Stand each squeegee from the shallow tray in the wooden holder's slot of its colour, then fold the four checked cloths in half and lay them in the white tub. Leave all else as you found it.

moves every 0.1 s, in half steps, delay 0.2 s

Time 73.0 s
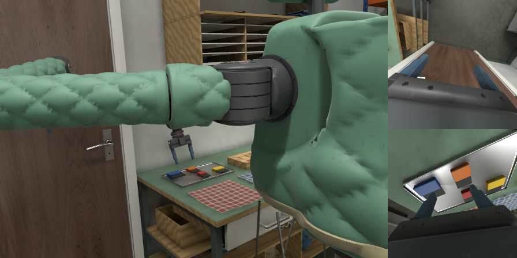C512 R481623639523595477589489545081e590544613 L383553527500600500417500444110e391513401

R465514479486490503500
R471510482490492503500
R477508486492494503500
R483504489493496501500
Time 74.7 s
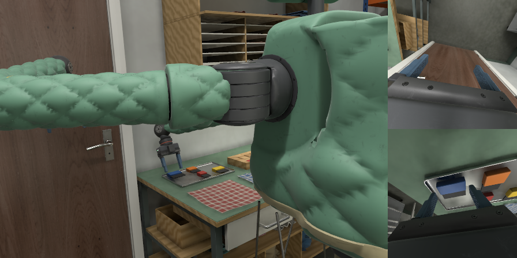C512 R468631632524590465583500556077e570551604 L383553527500600500417500444110e391513401

R503506499
R504504500
R505504498
R505504498
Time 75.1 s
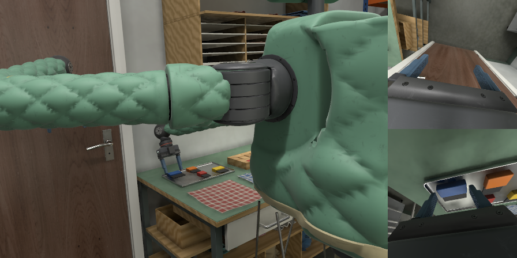C512 R468633632524591465583500556077e570552603 L383553527500600500417500444110e391513401

R503506499
R503506499
R503504497
R505504498
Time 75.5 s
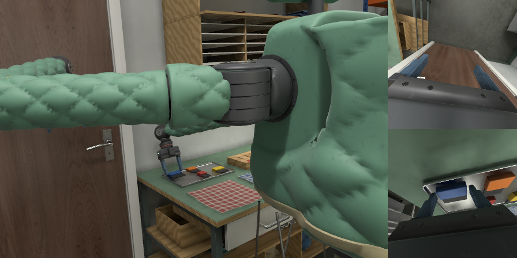C512 R468635632524591465583500556077e569553603 L383553527500600500417500444110e391513401

R503504499
hold
hold
hold
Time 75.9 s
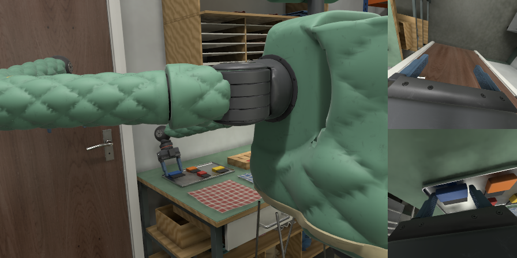C512 R468637632524591465583500556077e569554602 L383553527500600500417500444110e391513401

R504496500500500500460
R504496500500500500460
R505496498500500500460
R503498497500500500490
R503498499500500500490
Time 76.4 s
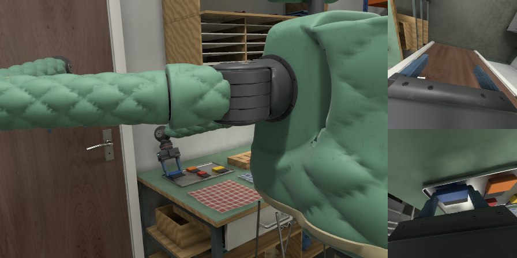C512 R468637632524590465583500556069e569554602 L383553527500600500417500444110e391513401

R503496499499500502490
hold
hold
hold
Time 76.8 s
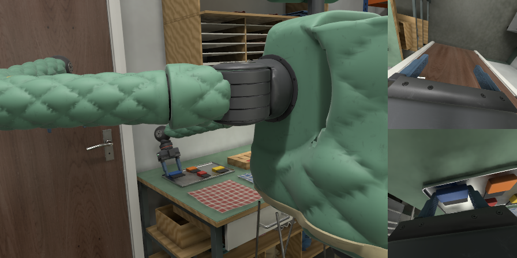C512 R468637632524590465583500556069e569554602 L383553527500600500417500444110e391513401

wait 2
R503494497
R503490497
R505482498
R506474496
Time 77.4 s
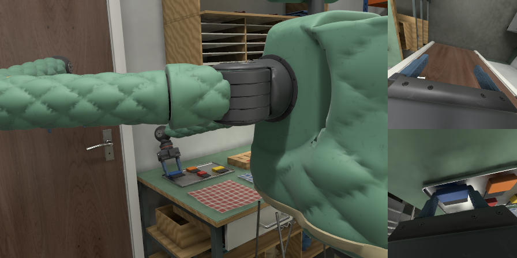C512 R468636632523591465583501556069e569554603 L383553527500600500417500444110e391513401

R505466493e483486495
R505460493
R507456494
R509460495503502499500
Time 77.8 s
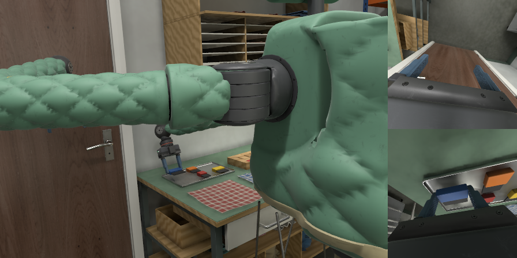C512 R468631631523591465583501556069e571552604 L383553527500600500417500444110e391513401

R510468496510508497500
R513474501516512498500
R519476506521516496500
R529474509524518495500
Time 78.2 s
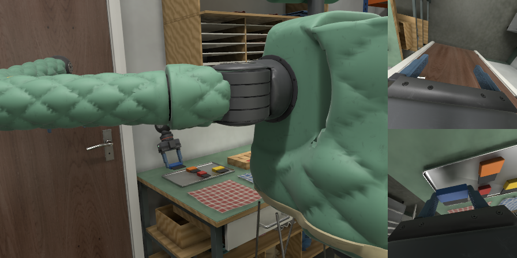C512 R469625630523591467584498554069e575548607 L383553527500600500417500444110e391513401

R538474513528520496500
R544474520528520496500e526470515
R553476524528520494500
R559476526528520494500
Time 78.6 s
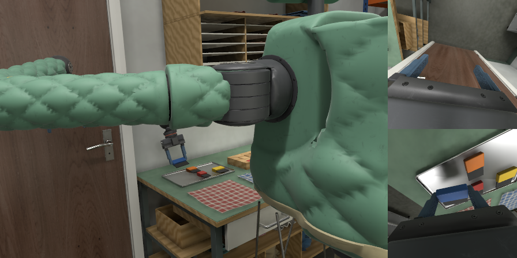C512 R476620633523596482591486540069e584543611 L383553527500600500417500444110e391513401

R564480528526520493500
R569480532528520494500
R574482535528520494500
R576482535528520494500e544480509
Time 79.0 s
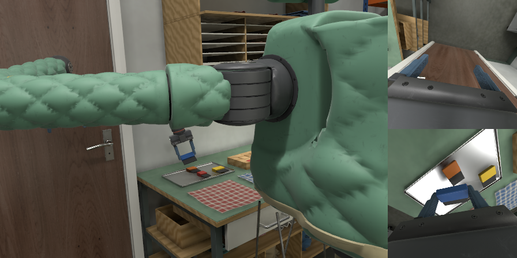C512 R487616639526597499594475522069e595536616 L383553527500600500417500444110e391513401

R578484536528520494500e537478509
R581484539528520494500
R579486539528520494500
R579488539528520494500
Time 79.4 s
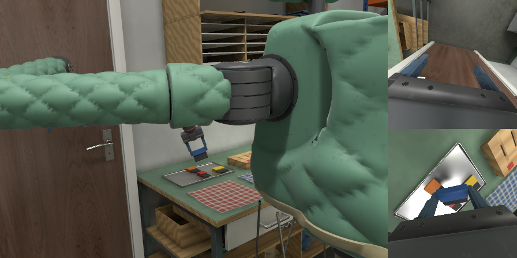C512 R503613647530594515595469502069e608530619 L383553527500600500417500444110e391513401

R580490537528520494500
R580490537528520494500e532492502
R576492535528520494500e525488502
R573494534528520494500
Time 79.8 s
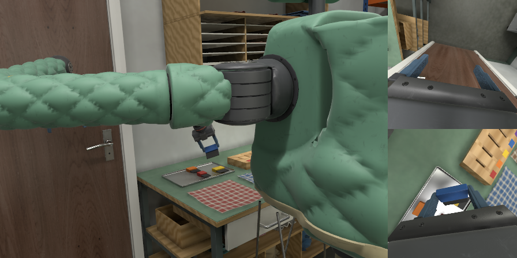C512 R520611655537588529593467482069e620527620 L383553527500600500417500444110e391513401

R573496532526520495500
R574494535526520495500
R577496533526518495500
R575498533526518493500
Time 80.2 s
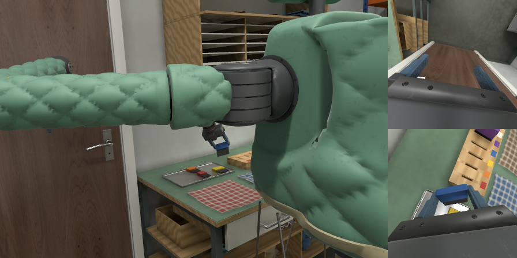C512 R533610661544581538588469465069e628525621 L383553527500600500417500444110e391514401

R577498534528518494500e518502499
R577500534528520494500
R579498534528520496500
R579502534526518495500
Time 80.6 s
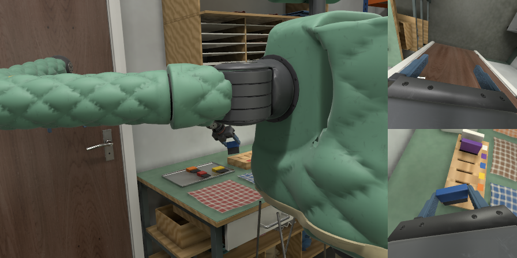C512 R550610669554570548580475446069e636525620 L383552527500600500417500444110e391514401

R581502535526518495500
R577504534524518495500e507510499
R572504529524516495500
R564504528521514496500
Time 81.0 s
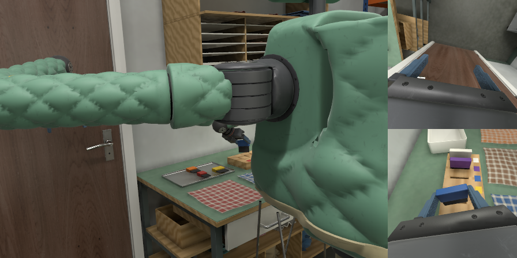C512 R566611677562559552571485431069e644526619 L383553527500600500417500444110e391513401

R557506523519512497500
R552504521516512498500
R544504518514510497500
R539504516512508498500
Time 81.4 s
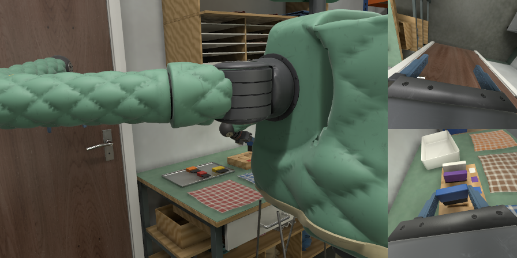C512 R579612682569549553564493423069e648527619 L383553527500600500417500444110e391513401

R532502511510506497500
R527500509507506499500
R517500507504504500500
R511498505504502500500
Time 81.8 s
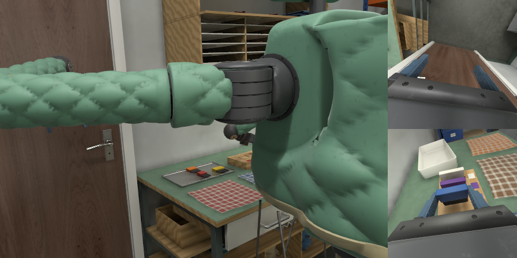C512 R585614685573544553559498419069e651528618 L383553527500600500417500444110e391513401

R506498500
hold
hold
hold
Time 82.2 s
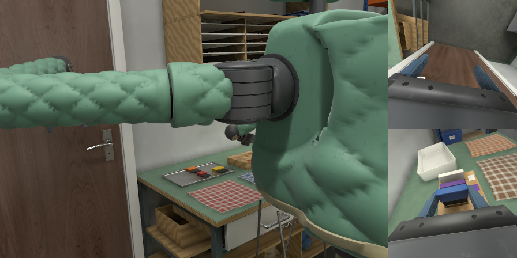C512 R588614687574542552558500418069e652529618 L383553527500600500417500444110e391513401

hold
R501498498
R501500498
Re481502503
R503500499
R503502499
R503502499
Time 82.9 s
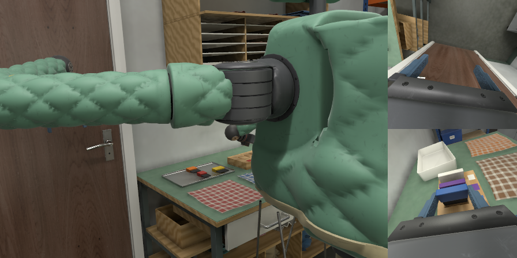C512 R588614686574542553558500418069e651529618 L383553527500600500417500444110e391513401

R503504499
R503504499
R503504499
R503504499
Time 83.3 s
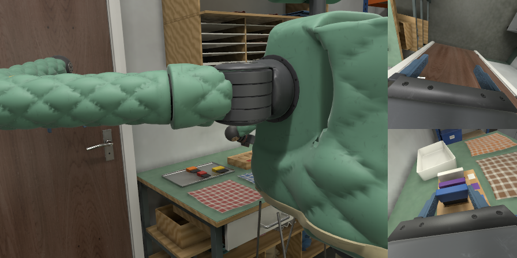C512 R588616686574542552558500418069e651529618 L383553527500600500417500444110e391514401

R503504499
R503504499
R503504499
R501506498
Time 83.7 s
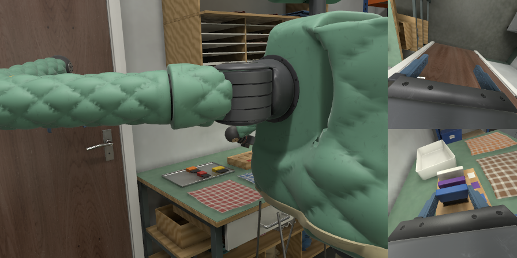C512 R588617686574542552558500418069e651530618 L383553527500600500417500444110e391514401

R501508498
R503508499
R503508499
R503508499
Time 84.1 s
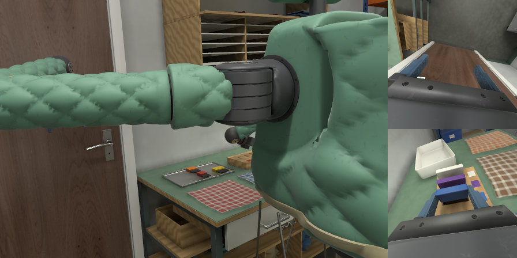C512 R588618686574542552558500418069e650531618 L383553527500600500417500444110e391514401

R503506499
R503504499
R503504499
hold
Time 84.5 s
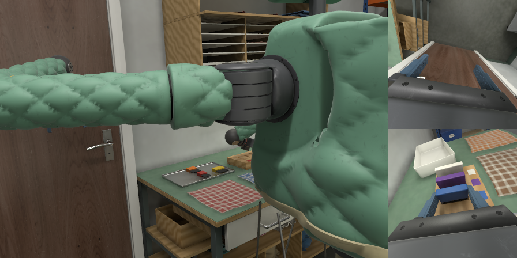C512 R588621686574542552558500418069e649532618 L383553527500600500417500444110e391514401

R503502499
R503502499
R503502499
R501502498
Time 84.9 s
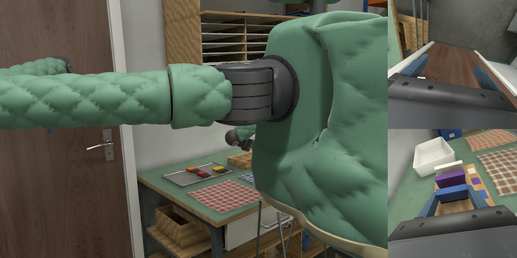C512 R588622686574542552558500418069e649532618 L383553527500600500417500444110e391514401

R501502498
R503504499
R503506499
R503498499500500500500
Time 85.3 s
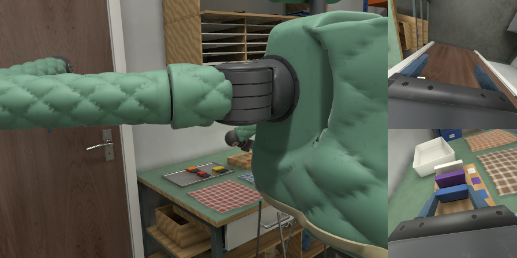C512 R588622686574541553558500418069e649533618 L383552527500600500417500444110e391514401

R503498499499500502500
hold
hold
hold
